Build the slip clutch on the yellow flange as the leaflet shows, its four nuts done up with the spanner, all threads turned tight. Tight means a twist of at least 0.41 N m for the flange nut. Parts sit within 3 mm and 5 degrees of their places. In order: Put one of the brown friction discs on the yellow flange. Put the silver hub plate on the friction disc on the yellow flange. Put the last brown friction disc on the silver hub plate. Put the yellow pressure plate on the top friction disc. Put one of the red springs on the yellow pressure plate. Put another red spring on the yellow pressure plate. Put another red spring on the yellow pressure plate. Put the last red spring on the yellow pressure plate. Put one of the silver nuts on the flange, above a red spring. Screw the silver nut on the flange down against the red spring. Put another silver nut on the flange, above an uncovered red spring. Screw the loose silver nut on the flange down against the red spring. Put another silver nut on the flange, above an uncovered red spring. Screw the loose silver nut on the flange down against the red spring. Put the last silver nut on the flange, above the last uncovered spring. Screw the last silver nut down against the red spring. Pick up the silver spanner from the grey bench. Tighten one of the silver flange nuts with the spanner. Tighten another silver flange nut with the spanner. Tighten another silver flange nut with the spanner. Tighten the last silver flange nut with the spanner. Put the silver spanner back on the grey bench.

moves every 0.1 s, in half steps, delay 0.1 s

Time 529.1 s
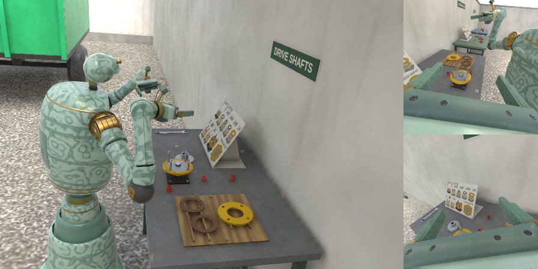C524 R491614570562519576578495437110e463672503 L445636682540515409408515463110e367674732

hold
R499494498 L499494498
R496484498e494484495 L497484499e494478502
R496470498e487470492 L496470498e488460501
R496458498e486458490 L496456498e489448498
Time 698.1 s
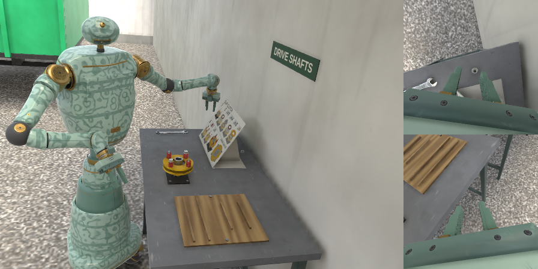C524 R436696546559570460443500418033e340643537 L532689775504599513598499479037e458646759

L523570452478452500500
L517552469484468499500
L509528484493484497500
L502508496499496498500
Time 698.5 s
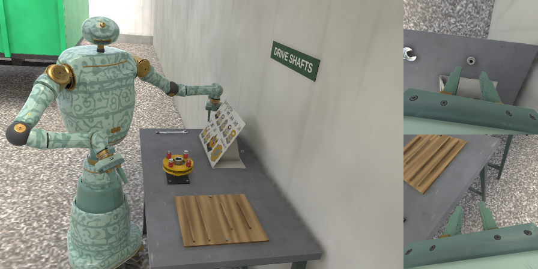C524 R436696546559570460443500418033e340643537 L536702766500600499599500511037e465648753

hold
L500498500
L500504500
L498526501
L499546503
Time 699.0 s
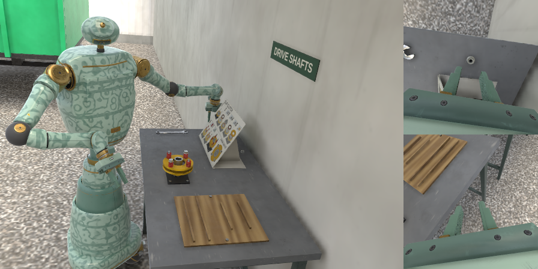C524 R436696546559570460443500418033e340643537 L537703766500600499599500511037e465649752

L499556503500498500500
L500554500
L500546500
L500536500
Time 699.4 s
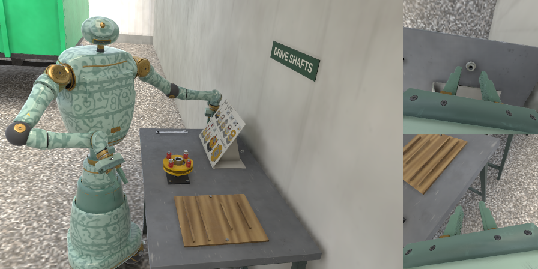C524 R436696546559570460443500418033e340643537 L537714766500600499599500512037e467651749

L498526501
L500518500
L500510500
L500504500500500500476
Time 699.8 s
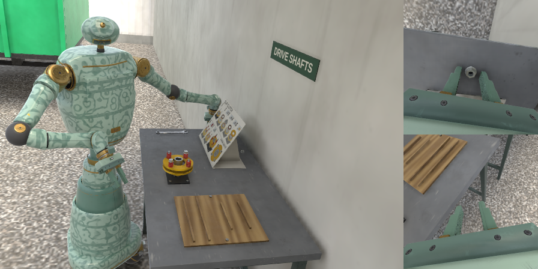C524 R436696546559570460443500418033e340643537 L537721766500600499599500512037e468652747

hold
hold
hold
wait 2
L500476500
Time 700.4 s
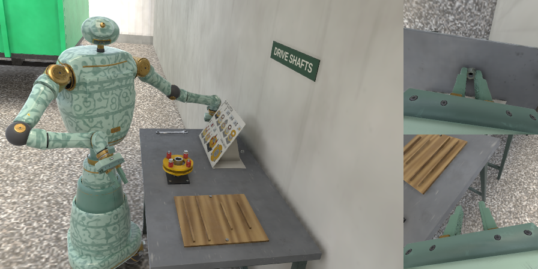C524 R436696546559570460443500418033e340643537 L537721766500600499599500512016e468652747

L497452499500494500500
L487434499497466499500
L475428495493436497500
L456426482492424496500e439524525
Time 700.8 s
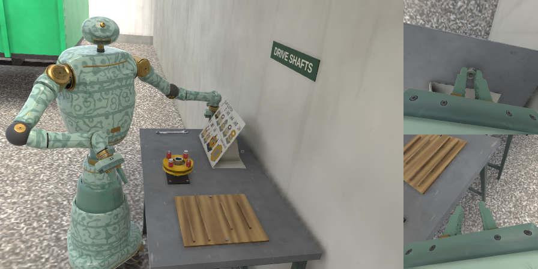C524 R436696546559570460443500418033e340643537 L536713766501600498597500523016e465651750

L436424467491426497500e423528526
L428428445492434496500
L430438427493440497500
L440450410496446501500
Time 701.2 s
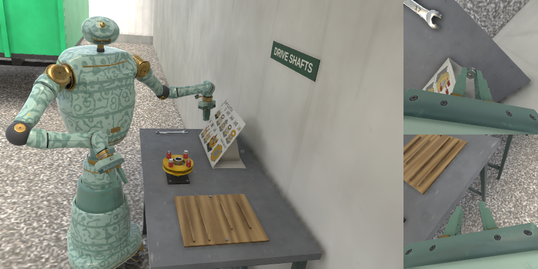C524 R436696546559570460443500418033e340643537 L524696759507600495573499569016e449656756

L450458399497452502500
L457464391498456504500e496466529
L463468387498458504500e520458525
L471472384498462504500e542448519
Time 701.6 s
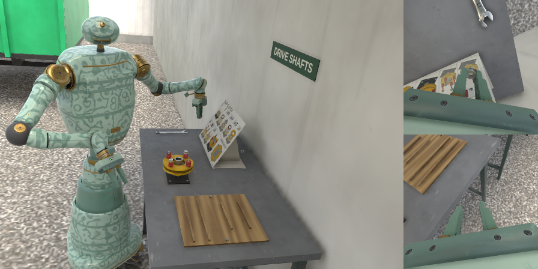C524 R436696546559570460443500418033e340643537 L513686738509600496542500591016e442652763

L474476382499464506500e566440511
L479478378499466506500e585434497
L483480380498470504500
L487484404498478504500
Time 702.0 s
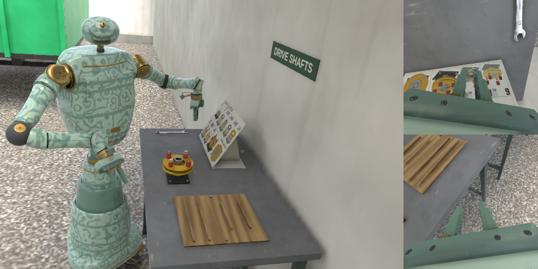C524 R436696546559570460443500418033e340643537 L507681712506600499517500599016e455639765

L493488430497484502500
L495490440497486502500e558444472
L495492443498486501500e548476467
L497492436498484501500e539526454
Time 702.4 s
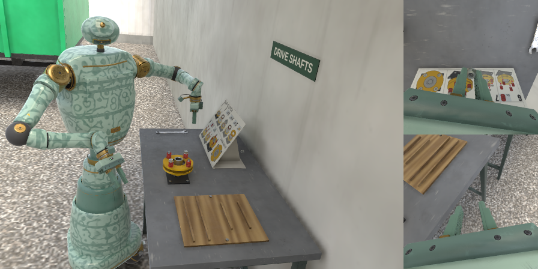C524 R436696546559570460443500418033e340643537 L505678695504600500503500600016e472624760

L498492426497484502500e536558439
L497490422498486501500
L496490410499484503500
L496488391499480503500
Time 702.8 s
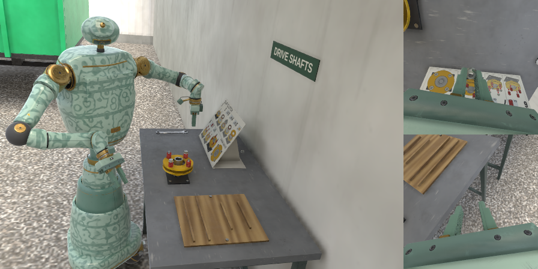C524 R436696546559570460443500418033e340643537 L505677680503600500492500600016e480633748

L498490380498478501500
L500492376498478501500
L498494377498480501500e535496386
L501496378497480499500e528488386
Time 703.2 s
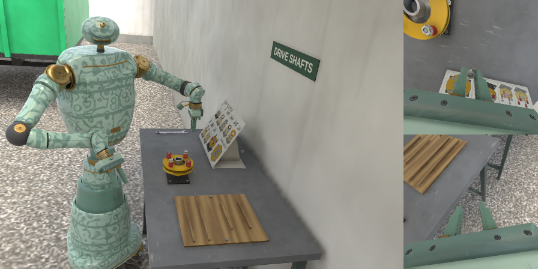C524 R436696546559570460443500418033e340643537 L505675655501600500476500597016e491638724

L502500380497480499500e521484389
L501504378497480502500
L503510381496480501500
L503518384497478499500
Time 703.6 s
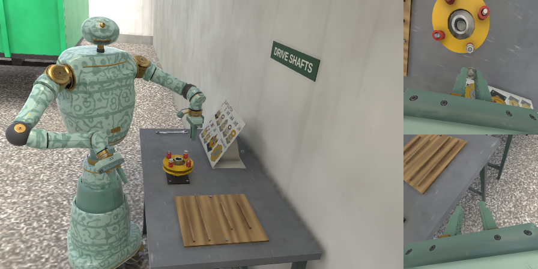C524 R436696546559570460443500418033e340643537 L505675629499600501463499593016e496635699

L501528407497480499500
L500536437497482499500
L499532467497488499500
L500516490
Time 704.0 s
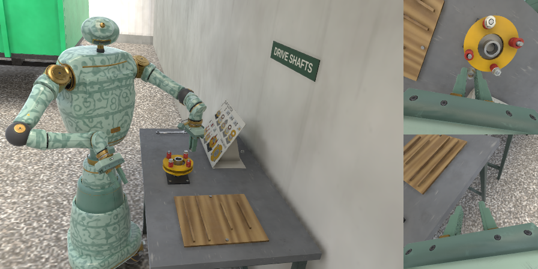C524 R436696545559570460443501418033e340643537 L506680608499600500450499586016e491636679

hold
L501502502
hold
hold
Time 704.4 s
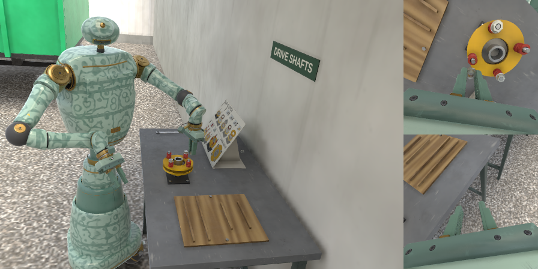C524 R436696546559570460443501418033e340643537 L506683607500600499448500585016e490638678

hold
hold
L501498502
hold
L501498502
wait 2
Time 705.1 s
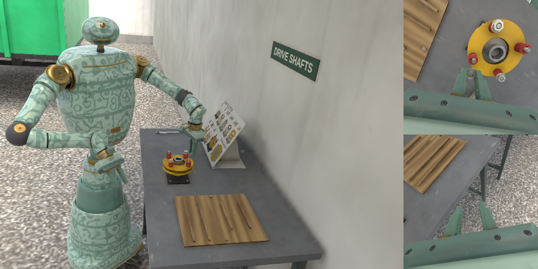C524 R436696546559570460443501418033e340643537 L506683607499600499448500585016e490638678

L486512497
L474524494e487522495
L479530495
L491528497
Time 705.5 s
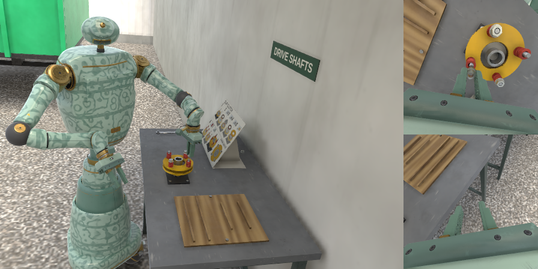C524 R436696546559570460443501418033e340643537 L503686606499600499448500585016e489640677

L497524499
L498518501
L498510501
hold
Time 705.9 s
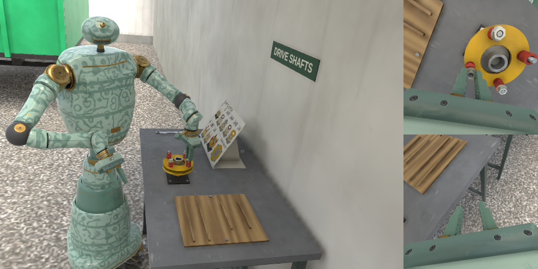C524 R436696546559570460443500418033e340643537 L503691606500600499448500585016e487643677

hold
L498502501
hold
L498504501
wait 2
L498504501500548500500
L498504501500596500500
L498504501500614500500
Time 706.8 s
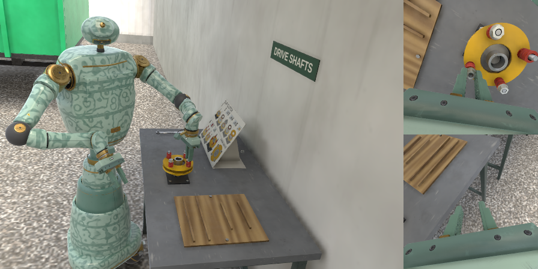C524 R436696546559570460443501418033e340643537 L503691606500600499460501591016e487643677

L498504501500616500500
L498504501501618502500e492512496
L498504501501618502500
L498504501500616500500
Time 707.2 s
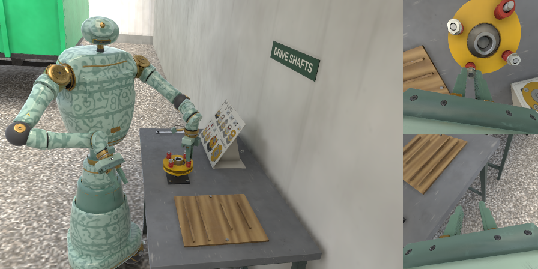C524 R436696546559570460443501418033e340643537 L503691606500600499543501590016e486645677

L498502501500616500500
L498502501500616500500
L498502501500616500500
L498502501500618500500e491508494
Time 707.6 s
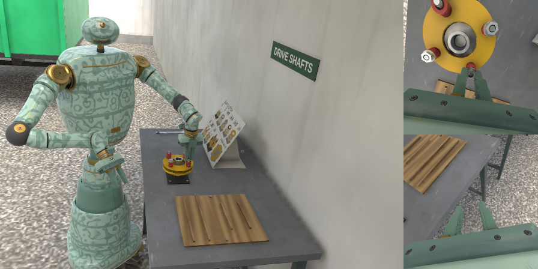C524 R436696546559570460443501418033e340643537 L503691606500600499596501526016e486646677

L498502501501616502500
L498502501500616500500
L498502501500618500500
L498502501500618500500
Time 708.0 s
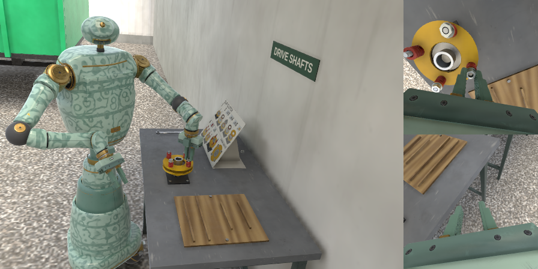C524 R436696546559570460443500418033e340643537 L503691606500600499583500444016e484647676

L498502501500616500500e492510496
L498502501500616500500
L498502501500616500500
L498502501500616500500
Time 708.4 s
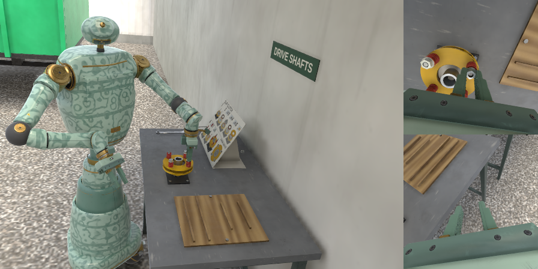C524 R436696546559570460443501418033e340643537 L503691606500600499510499401016e483648676

L498502501500616500500
L498502501500618500500
L498502501501616502500e494508495
L498502501501616502500
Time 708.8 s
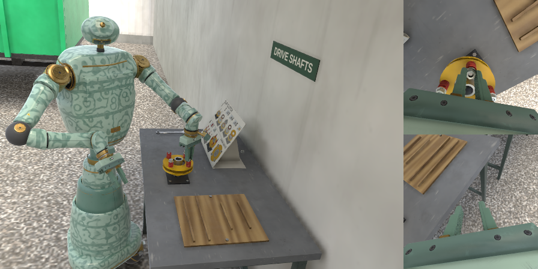C524 R436696546559570460443501418033e340643537 L503691606500600499431499428016e483648676

L498502501500616500500
L498502501500616500500
L498500501500608500500
L498500501500568500500
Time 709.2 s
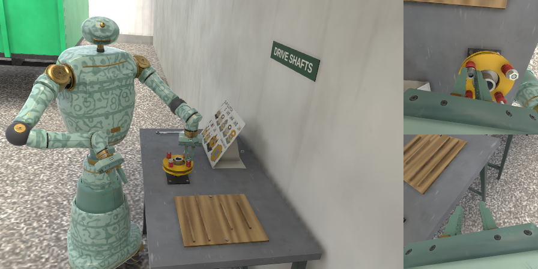C524 R436696546559570460443501418033e340643537 L503691606500600499400500506016e482649675

L498500501501526502500
hold
hold
L498500501500500500510
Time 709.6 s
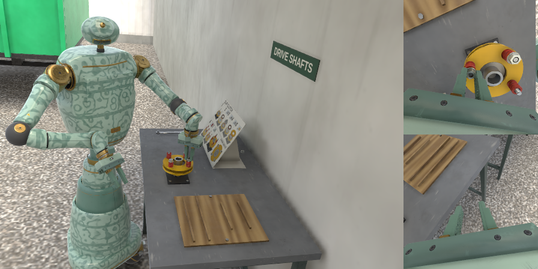C524 R436696546559570460443501418033e340643537 L503691606500600500407500536016e482649675

hold
hold
L500500500
L500500500500492500500
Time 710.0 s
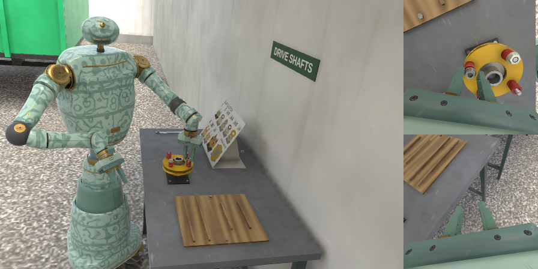C524 R436696546559570460443501418033e340643537 L502691606500600500407500536026e482649675

L500498500500450500500
L500498500500408500500e497500499
L500498500500390500500
L498498501499384498500
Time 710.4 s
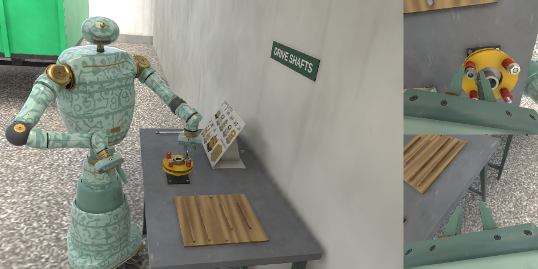C524 R436696546559570460443501418033e340643537 L503691606499600500400499502026e482649675

L500498500499382498500
L500498500500382500500
L501500502500384500500
L498500501500384500500
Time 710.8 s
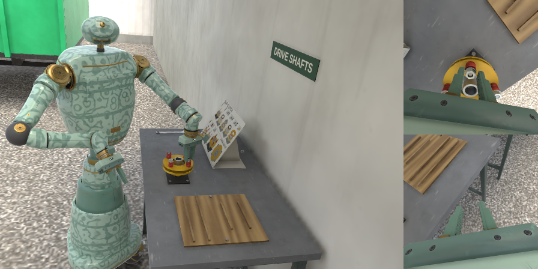C524 R436696546559570460443501418033e340643537 L503691606500600499435499424026e483648675

L498498501500384500500e502500499
L500498500500384500500
L500498500502384499500
L500498500502384499500
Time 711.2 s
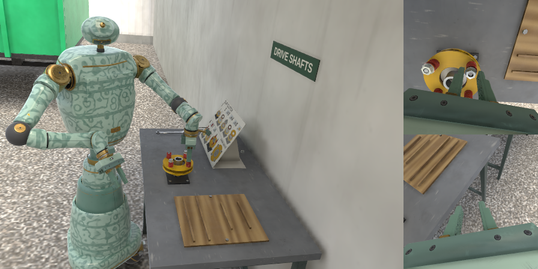C524 R436696546559570460443501418033e340643537 L502691606499600499516499401026e484648676

L498498501500384500500
L498498501500384500500
L501498502500384500500e501498502
L501498502500384500500
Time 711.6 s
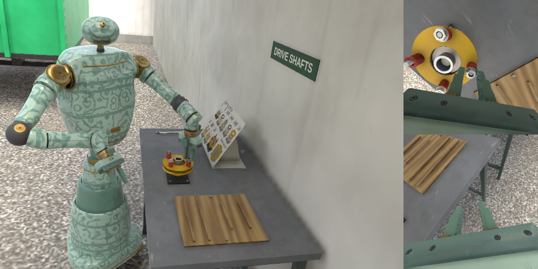C524 R436696546559570460443501418033e340643537 L502691606500600499586500449026e485646676

L498498501500384500500
L498498501500384500500
L500498500500386500500
L500498500500384500500
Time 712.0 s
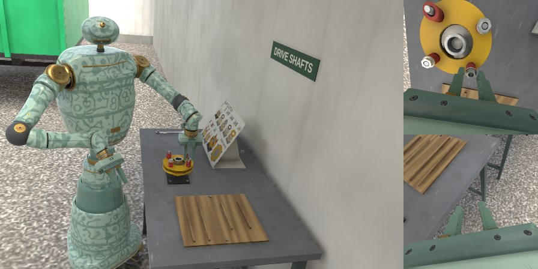C524 R436696546559570460443501418033e340643537 L502691606500600499594501533026e486645676

L498500501500384500500
L498498501500384500500e501498502
L500498500500384500500
L500498500500392500500
